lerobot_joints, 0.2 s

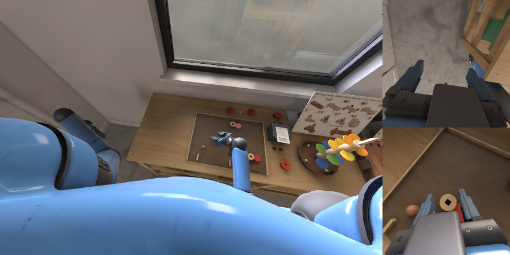R joints -3 -12 106 28 -63 -45, 473 -100 866, 49 45 -75, 67 -74 0, 53. L joints 60 27 77 0 -104 -60, 341 659 917, 0 0 -100, 0 -100 0, 94. Torso joints 742. Base. Camera 94 10 1650, 47 7 -88, 15 -99 0
{"right_j1.pos": -3.1, "right_j2.pos": -11.6, "right_j3.pos": 106.3, "right_j4.pos": 28.1, "right_j5.pos": -62.9, "right_j6.pos": -44.8, "right_grip.pos": 57, "left_j1.pos": 59.5, "left_j2.pos": 26.9, "left_j3.pos": 77.2, "left_j4.pos": 0.0, "left_j5.pos": -104.1, "left_j6.pos": -59.5, "left_grip.pos": 100, "t1.pos": 742.4, "forward.pos": 0.0, "left.pos": 0.0, "turn_left.pos": 0.0}

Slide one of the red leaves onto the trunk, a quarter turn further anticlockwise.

{"right_j1.pos": -3.1, "right_j2.pos": -11.5, "right_j3.pos": 104.7, "right_j4.pos": 28.5, "right_j5.pos": -61.6, "right_j6.pos": -45.5, "right_grip.pos": 57, "left_j1.pos": 59.5, "left_j2.pos": 26.9, "left_j3.pos": 77.2, "left_j4.pos": 0.0, "left_j5.pos": -104.1, "left_j6.pos": -59.5, "left_grip.pos": 100, "t1.pos": 742.3, "forward.pos": 0.0, "left.pos": 0.1, "turn_left.pos": 0.0}
